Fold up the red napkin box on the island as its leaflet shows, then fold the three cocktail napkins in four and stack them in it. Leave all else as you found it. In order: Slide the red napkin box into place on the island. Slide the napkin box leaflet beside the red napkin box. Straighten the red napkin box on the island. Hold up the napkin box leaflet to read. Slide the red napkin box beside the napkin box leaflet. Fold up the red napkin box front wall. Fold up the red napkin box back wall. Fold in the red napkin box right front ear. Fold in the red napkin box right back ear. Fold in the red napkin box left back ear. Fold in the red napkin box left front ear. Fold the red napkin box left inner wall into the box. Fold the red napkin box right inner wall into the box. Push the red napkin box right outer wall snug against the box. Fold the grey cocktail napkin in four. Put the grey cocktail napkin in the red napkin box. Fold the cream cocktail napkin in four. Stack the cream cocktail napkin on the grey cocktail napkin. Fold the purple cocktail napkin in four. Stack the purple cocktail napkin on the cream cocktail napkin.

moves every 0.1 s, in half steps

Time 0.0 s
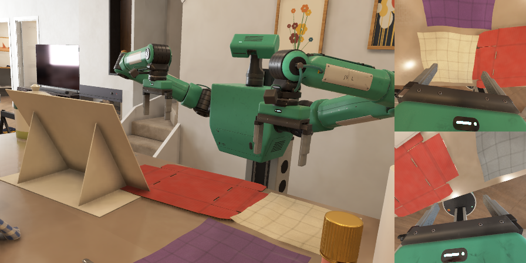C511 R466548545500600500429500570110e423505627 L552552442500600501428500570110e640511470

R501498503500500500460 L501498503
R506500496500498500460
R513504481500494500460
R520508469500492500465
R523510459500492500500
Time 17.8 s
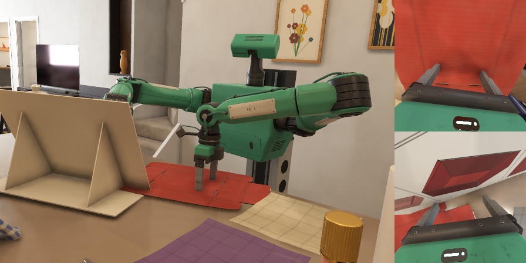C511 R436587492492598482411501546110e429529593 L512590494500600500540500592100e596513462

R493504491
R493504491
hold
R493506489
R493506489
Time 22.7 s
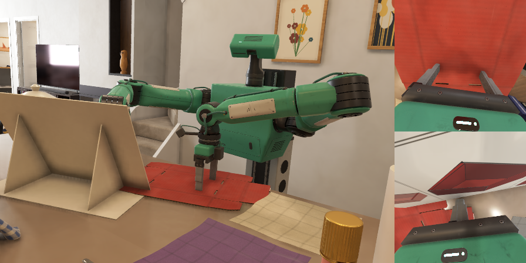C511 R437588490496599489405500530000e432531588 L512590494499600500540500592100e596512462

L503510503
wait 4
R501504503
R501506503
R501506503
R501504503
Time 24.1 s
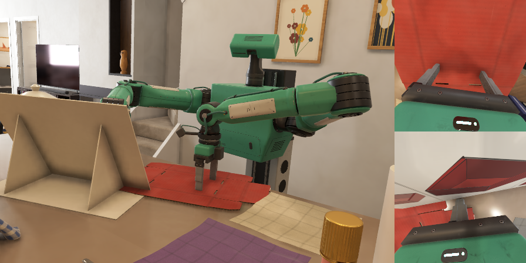C511 R438590490496599489405500530000e431531589 L512590494499600500540501591100e596512462

hold
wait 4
R501500503
R504502508
R503502510
R500502511502502501500
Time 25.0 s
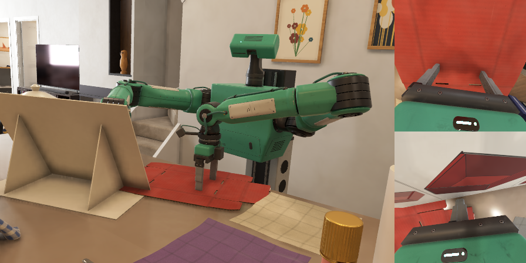C511 R438590491496599489405500530000e431531590 L512590494499600500540500591100e596512462

R500504511502504501500
R502504513500504500500
R500502517501504498500
R500502519503504499500
R500502519502506501500
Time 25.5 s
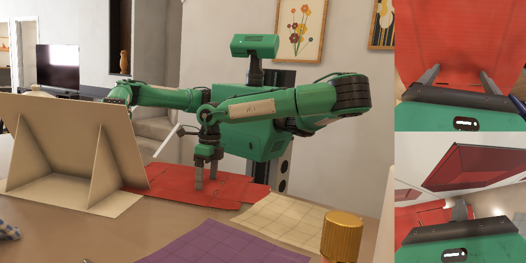C511 R438590494496599490406500534000e429531592 L512590494499600500542500591100e596512462

R500504519500506500500 L504508501
R501504522500506500500
R501504522502506501500
R500504523503506499500
R500504523503508499500
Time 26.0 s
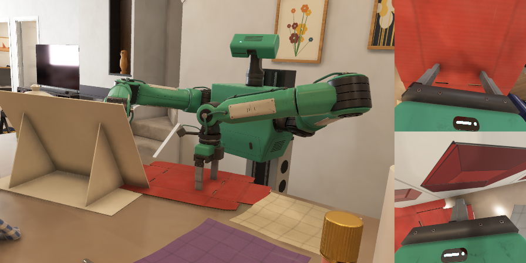C511 R438590498496599489408500539000e427530596 L512590494499600500543500590100e596512462

R500504523502508501500
R501504522502508501500
R503504522503508499500
R503504522503506499500 L502510501
R503502522502506501500
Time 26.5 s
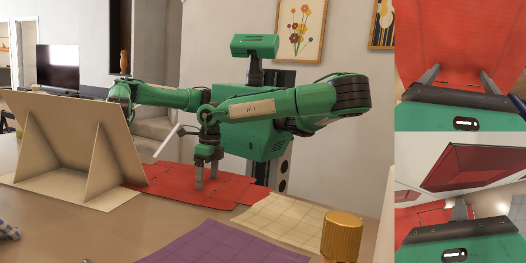C511 R438590502495599490411500545000e425530600 L512590494499600500543500590100e596512462

R503504522502506501500
R503502520502506501500 L503508499
R504502518503506499500
R505502517501506498500
R505502517
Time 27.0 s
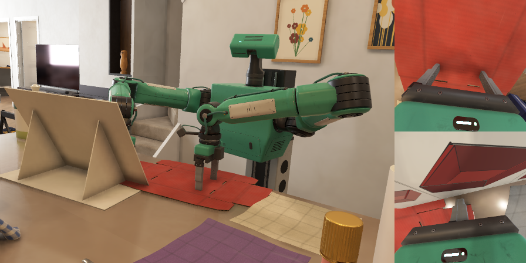C511 R439590506494599490414500550000e424529603 L512590494499600500543500590100e597512462

R503502516502504501500
R502502513502504501500
R503502510
hold
hold
hold
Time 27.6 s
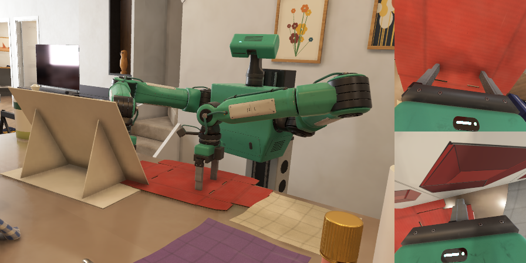C511 R439590509494599490415500552000e423529605 L512590494499600500543500590100e597512462

R503500503 L497500503502498501500
R504496501501498498500 L493490508501498503500
R505492498 L484482515502500505500
R505490498500498500540 L477478522
R508490494500496500540 L470478523502502505500
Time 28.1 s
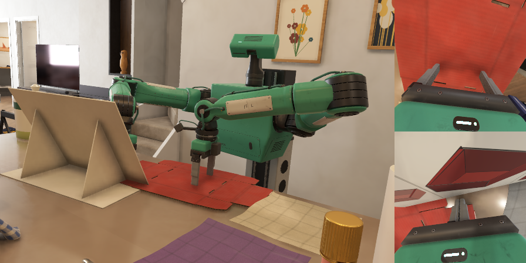C511 R440589508494599491414500551012e423529604 L508586497497600502543500590100e595512462

R511492493500496500540 L467482527
R511494493500498500540 L463488531502500505500
R511494493500498500540 L463490533502502505500e459492509
R513496492500498500540 L461492533502502505500e458492511
R515496493500498500529 L461494533502502505500e456498510
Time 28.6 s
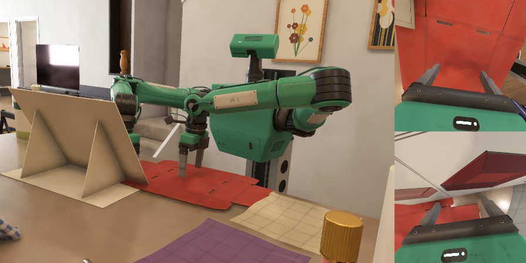C511 R443588505495599491413500549109e425528601 L497584505493600504544500590100e585509464

R513498492500498500500 L461498533e454502509
R513498492500498500500 L461500533502502505500e454506509
R513500492500496500500 L463504533502502505500e459506509
R513500494 L466506530502502505500e461506509
R513500494 L469508527
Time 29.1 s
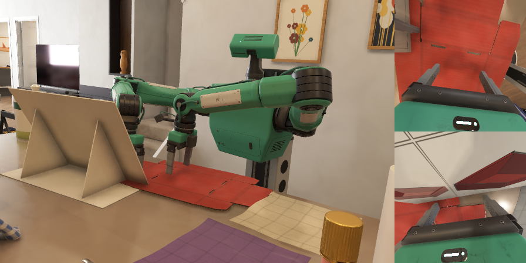C511 R446588503495599491412500547110e426528598 L487585513489599506546500589100e575509467

R511500493500498500500 L472512524501500504500
R508502494 L481516519501500503500
R506502496 L487518512
L494512506
hold
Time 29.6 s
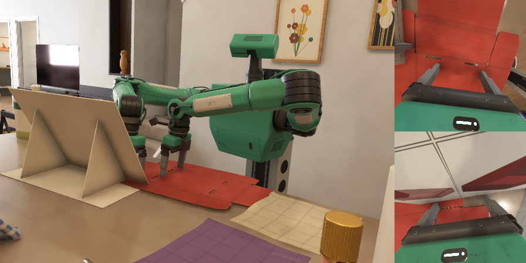C511 R447589501495599491411500546110e427528596 L483589516488599507546499589100e568512468

hold
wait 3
R503498503
hold
hold
hold
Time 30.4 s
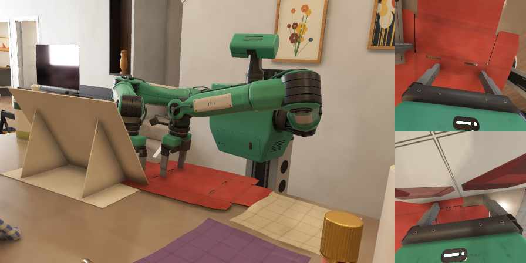C511 R448588502495599491411500546110e427528597 L483589516488599507546500589100e568512468

L502502501
L501512503
R501498503 L501518503
L501520503
L501526503
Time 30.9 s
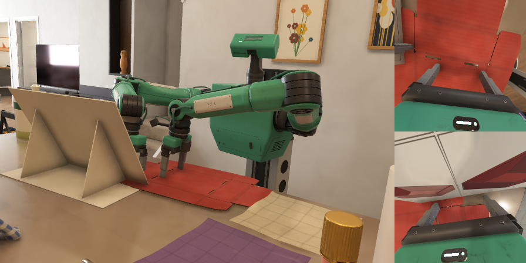C511 R448588502495599491411500546110e427528597 L483590516487599506546501589100e568512468

L501532503
L501538503
L501540503
L501542503
hold
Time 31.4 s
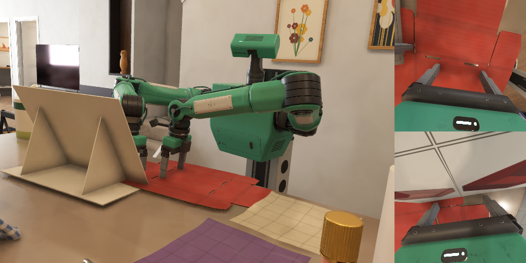C511 R448588502495599491411500546110e427529596 L483590516488599506546500589100e568513468

L501542503
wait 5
R498498499
R497498497
R496500494
R496500494
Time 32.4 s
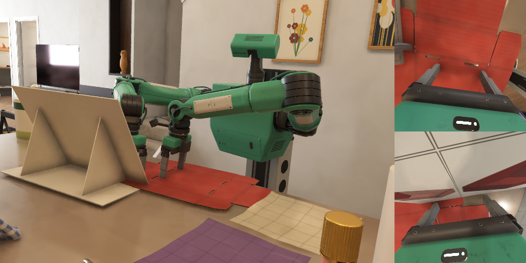C511 R448588501495599491411500546110e427529596 L483590516488599506546500589100e568513468

R496500494
hold
R498500495
R496500494
R494502494
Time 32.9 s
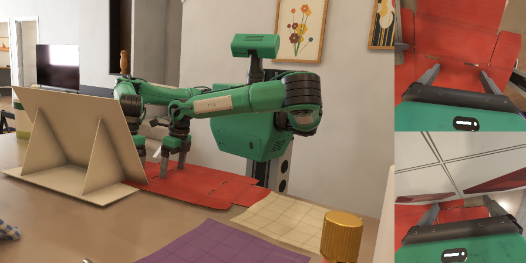C511 R447588500495599491411500546110e428529595 L483590516488599506546500589100e568513468

R494504492
R493504491
R493504489
R491506488
R490508488498500499500
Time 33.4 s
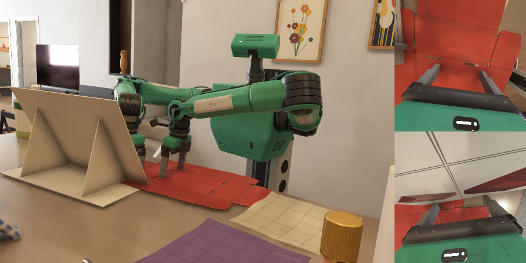C511 R447587500495600492411500546110e429529594 L483590516488599506546500589100e568513468

R490508488 L501544503
R490510486
R489512483
R489512483
R487514483
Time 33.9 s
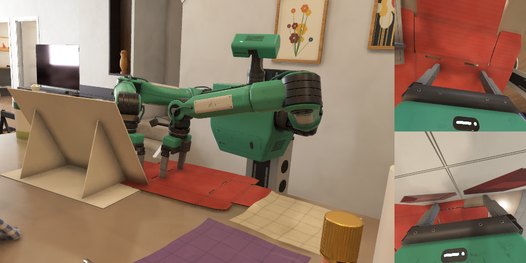C511 R447586499496600493411500546110e429529593 L483590516487599506545501589100e568514468

R485514482
hold
R487516483
hold
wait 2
R487518483
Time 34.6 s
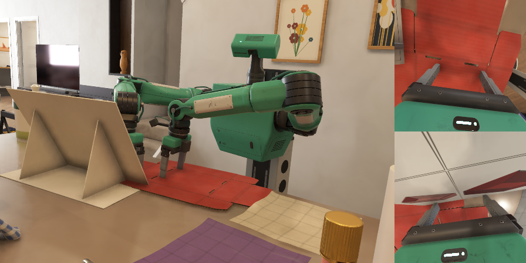C511 R447586499497600493411500545110e429529592 L483590516487599506545501589100e568514468

R486518480
hold
R484520479 L503546503
hold
R484520479
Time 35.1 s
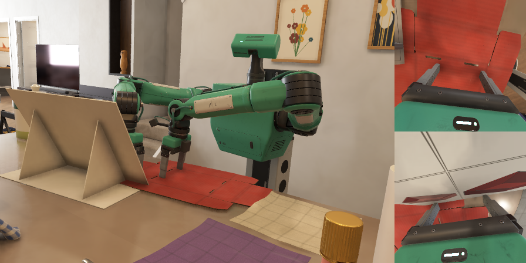C511 R447586498497600493411501545110e430529592 L483590516487599506544501590100e568514468

R483522477 L505546504
hold
R483522477
R481522476 L507548505
R481524476
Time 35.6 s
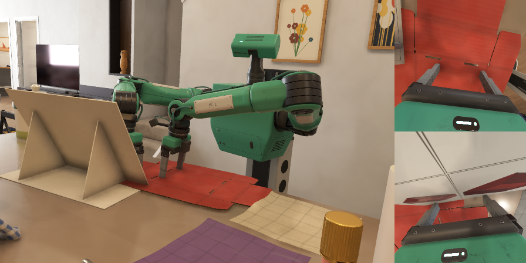C511 R446585498498600493410501544110e430529591 L483590515487599506544501590100e568514468

R482526474
R482526474
R480526474
R480526474
R480528472
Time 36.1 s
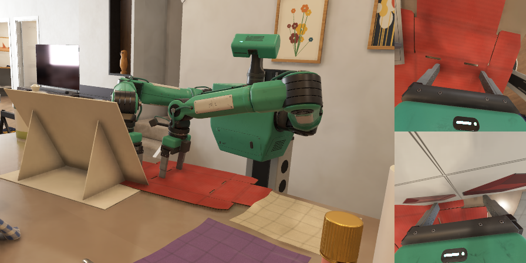C511 R446585497498600493410501544110e430529591 L482590515486599506544501590099e568514468

R480528472
R480528472
hold
hold
R483526481
R487522489 L508550507
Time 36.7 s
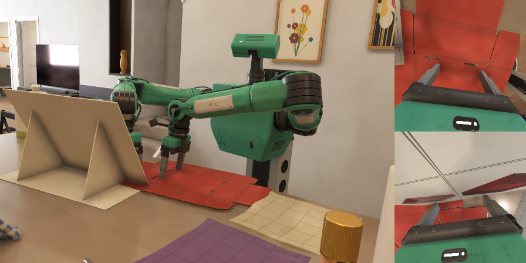C511 R446585497499600493410502543110e430529591 L482590515486599506543501590099e568514468

R491518495
R496512499
R499508504
R501502509 L509548505
R506496513 L509546505
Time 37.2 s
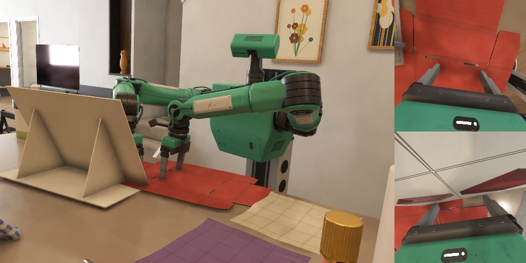C511 R446587498497600491411501545110e429529594 L482590515487599506543500590099e568513468

R507492515
R505494510
hold
R502502501
hold
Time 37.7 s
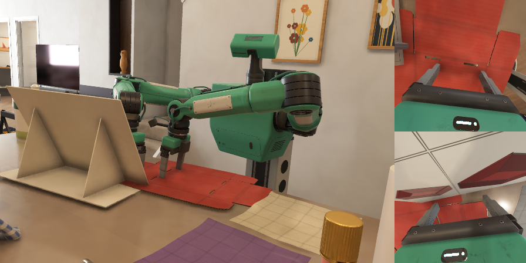C511 R447586500495599491411500546110e428528595 L482590515487599506543500590099e568513468

L509542505
L509534503501506503500
L513522500504508506500
L518510492506508508500
L521500482506506508500
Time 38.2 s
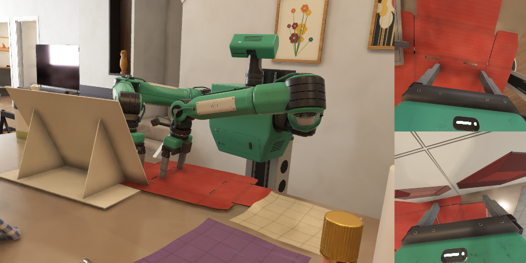C511 R447586501496600491411500546110e428528596 L483589515483598509545500589100e572515466

L525492471506502508500
L524484464506500508500
L523480459506500508500e557510484
R502500505500500500490 L520484456506500508500e556510486
R507498515 L517488453506500508500
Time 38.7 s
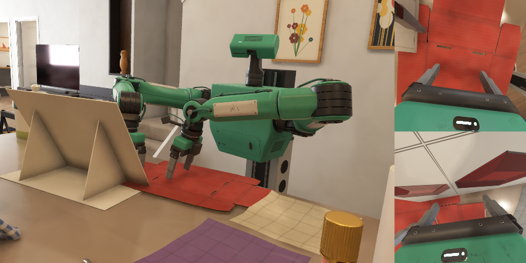C511 R447586501496600491411500546107e428528596 L489586504475596514546499589100e587517462

R516498527503500499500 L514490450506500508500
R526496535 L510492448506500508500
R533496539503498497500 L506494447505500510500
R541496540503498497500 L502496448505500510500
R546496538504500499500e497492509 L497498448505500510500
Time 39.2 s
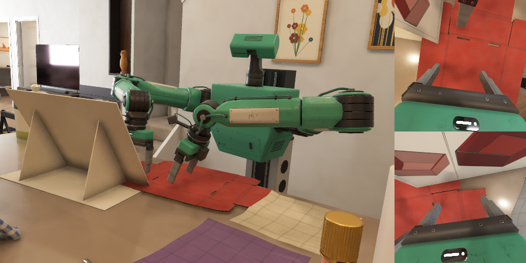C511 R454585509497600493411501545100e425527600 L491584490467592519546499589100e600523459

R554496534504500499500e502488501 L492498450505500510500
R561498530e504494495 L486498455504500508500
R566500528503500497500e506498489 L483502460504500508500
R566500524503500497500e510496483 L478504467
R566500517503498497500 L476506479501500503500
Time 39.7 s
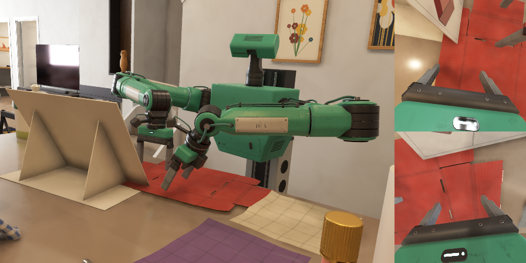C511 R470584516498600496411500546100e426524600 L488584478460589522547499589100e602528458

R566502513503498497500 L477508492e472500501
R565504508 L486504497e483498500
R562506505503500499500
R559508500504500499500
R550508497
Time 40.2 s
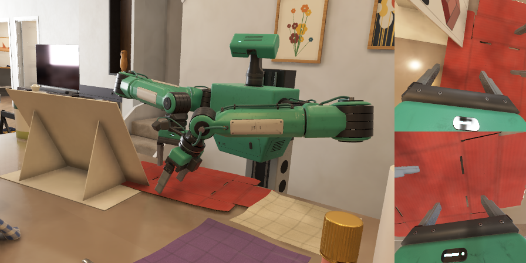C511 R487586518499600500411500545100e431523592 L485585476460589523547498588100e599528458

R543510494501500498500
R534508493
R518504496
R506502500
hold
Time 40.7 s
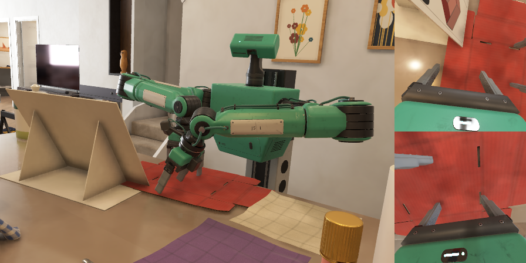C511 R494588516500600500411500545100e434524587 L485585476460589522547498588100e599528458

hold
hold
hold
R501498498 L509498499496500492510
R502500494 L520496492493500485500
R503502491 L527494489490500480500
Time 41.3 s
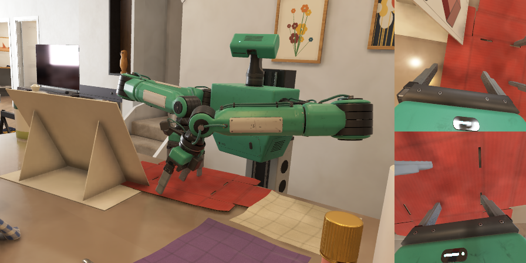C511 R494588515500600500411500545100e435524586 L486585475465591520547498588110e598526459

R503502491 L532496488490500480500
R503500491 L534496487492500480500
R503500492500502500500 L537496486492502480500
R503502492 L540494484490502480500e496478505
R503502492 L539496486490500480500
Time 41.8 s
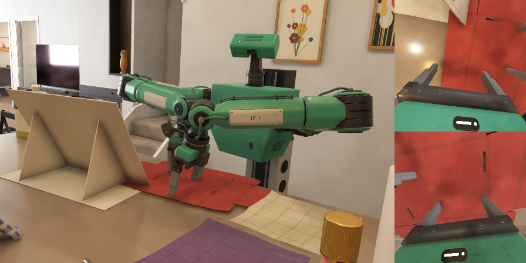C511 R495589512500600500411500546100e436525584 L496585471482598513547496588110e598521460

L539498486491500478500
L539500486493500478500
R499498502 L536504487492500480500
L534506489492500482500
L524508494493500489500
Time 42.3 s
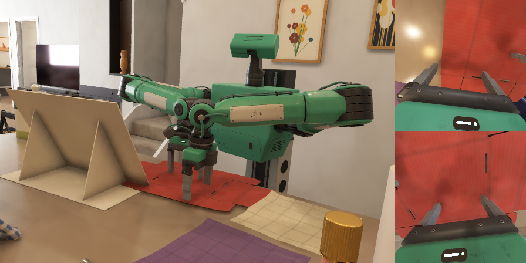C511 R495589511500600500411500546100e437525583 L506585467500600506546494589110e598518460

L516510497498500495500
L508508501
hold
hold
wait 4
L499498504
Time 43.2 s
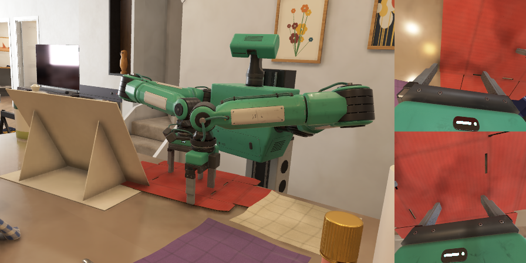C511 R495589511500600500411500546100e437525583 L508587466503600505546494589110e598519460

hold
hold
hold
R501502503
R501510503
R501516503
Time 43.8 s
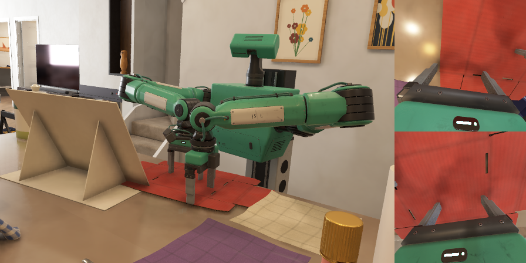C511 R495590511500600500411500546100e437526583 L508587466503600505546494589110e598519460

R499516504
R499520504
R499522504
R499524504
hold
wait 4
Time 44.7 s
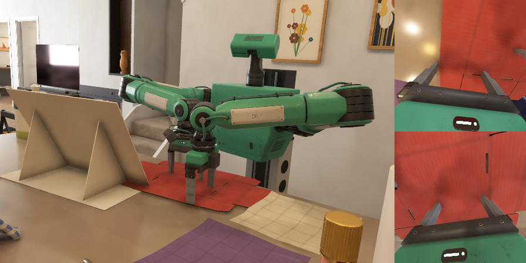C511 R495590511500600499411500546100e437526583 L508587466503600505546494589110e598519460

hold
L499502502
L499504502
L500506500
L498504499
L498504499
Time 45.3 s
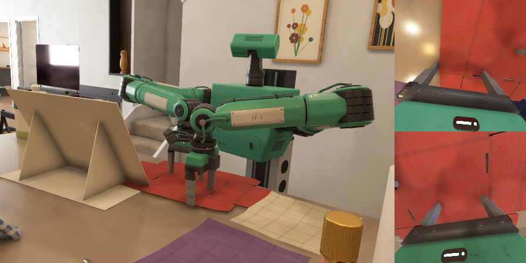C511 R495590511500600500411500546100e437526583 L508589466503600505546494589110e598520460

L499504502
L499506502e497496501
L499506502
L497504501
hold
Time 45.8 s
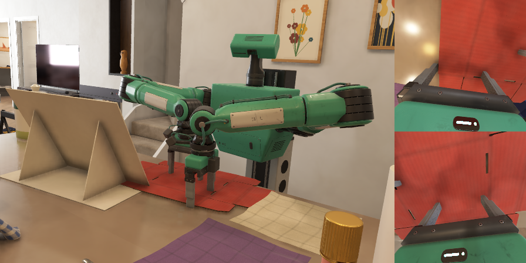C511 R495590511500600499411500546100e437526583 L508590466503600505546494589110e598519460

L499500502
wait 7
L501498503
L501498504
L501498504
L501500504
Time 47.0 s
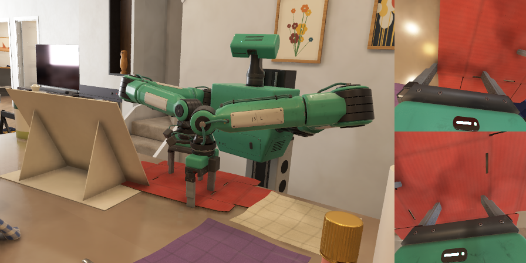C511 R495590511500600500411500546100e437526583 L508590467502600505546494589110e598519460

L501500504
L502500505
L499498502500500500500
hold
L499500502
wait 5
L501500503
L501498504
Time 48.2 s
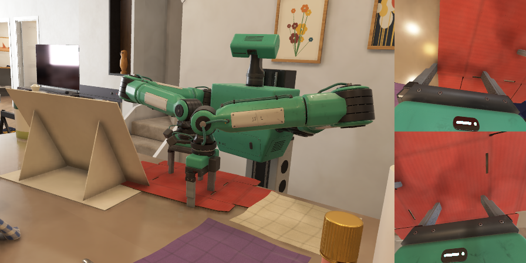C511 R495590511500600500411500546100e437526583 L508590467502600505546495589110e598519460

L501496504
L501494504
L501492504
L501490504
R499524504 L501488504
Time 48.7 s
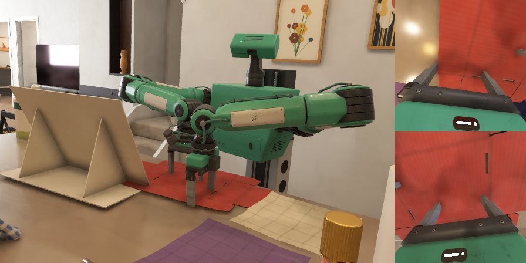C511 R495590511500600500411500545100e437526583 L508589467502600505546494589110e598519460

L501486504
L501486504
L501490504
L501492503
L501492504
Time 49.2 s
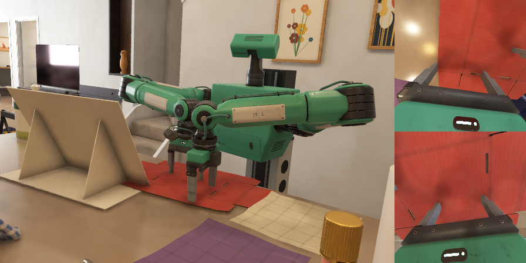C511 R495590511500600500411500545100e437526583 L509586467502600505546495589110e599518460

L501492504
L500490506
L502490507
L502492505
L502492505
